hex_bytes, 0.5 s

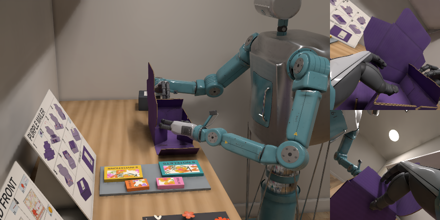R 15 506 1620, 9 53 -84, 6 -85 -53, 61, tips 16 -8 123, 22 65 127, 3 71 128. L 43 549 1454, -31 17 93, 95 13 29, 70, tips 19 -5 125, 21 -89 126, 6 -91 125. Base. Camera 627, 1 32 95, 100 -2 0

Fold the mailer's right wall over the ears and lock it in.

81B770919B1173366283A8008008007FE78A7E080C7707DF80080080080080080046D800800800800800800800800800800800800
